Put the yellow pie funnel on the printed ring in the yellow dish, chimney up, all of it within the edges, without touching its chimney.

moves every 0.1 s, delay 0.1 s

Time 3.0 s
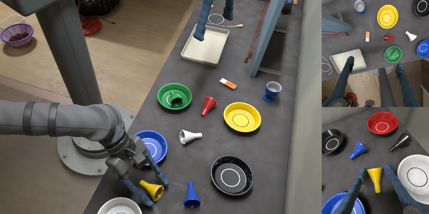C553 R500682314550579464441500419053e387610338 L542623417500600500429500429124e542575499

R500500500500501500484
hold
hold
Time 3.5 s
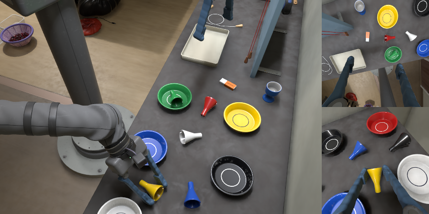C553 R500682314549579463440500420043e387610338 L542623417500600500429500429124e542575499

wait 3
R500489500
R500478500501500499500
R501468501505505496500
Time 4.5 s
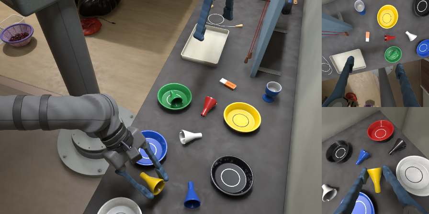C553 R501670315552578466434512426042e384606336 L542623417500600500429500429124e542575499

R519475516517515489500
R523481521517514489500
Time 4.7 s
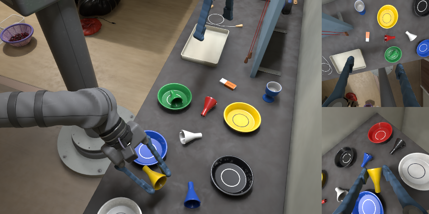C553 R502664316554578469429523434042e384606336 L542623417500600500429500429124e542575499

R525487523516514490500
R527493524517514490500
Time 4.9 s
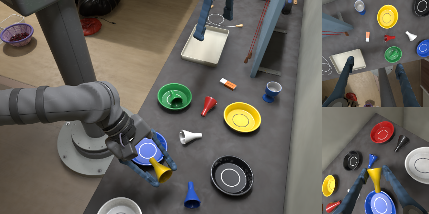C553 R505661319556578471426531440042e386606337 L542623417500600500429500429124e542575499

R528497524517514490500e519519511
R528499525518514490500
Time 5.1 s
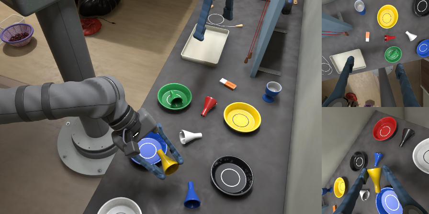C553 R511659324559577475423543453042e389608338 L542623417500600500429500429124e542575499

R528500525518514491500
R528500525518514491500
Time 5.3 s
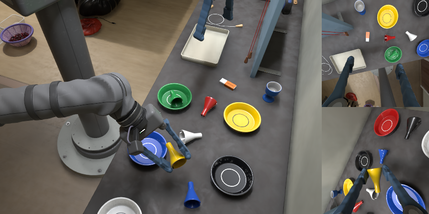C553 R515659328561576478423552464042e392612340 L542623417500600500429500429124e542575499

R529500525518514492500
R528499524518513492500
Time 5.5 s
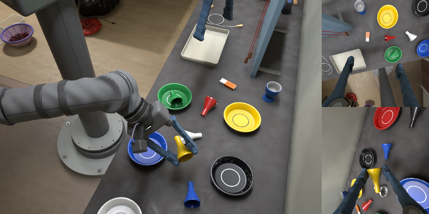C553 R520659332563575481423559477042e396614342 L542623417500600500429500429124e542575499

R528499525519513492500
R528499525519513493500
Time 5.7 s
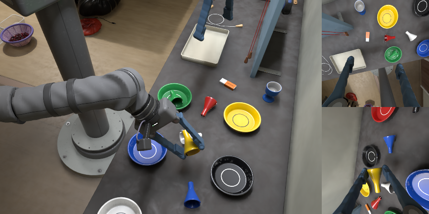C553 R525659336565574484424565490042e399617345 L542623417500600500429500429124e542575499

R528500525519513493500
R528500525519513494500
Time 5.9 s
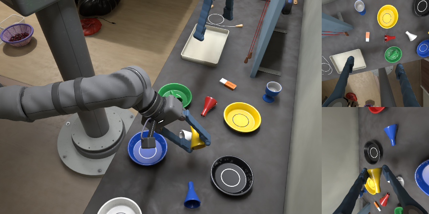C553 R529659339567573486426568500042e403620347 L542623417500600500429500429124e542575499

R528500524520513494500e522517522
R528499525520513494500
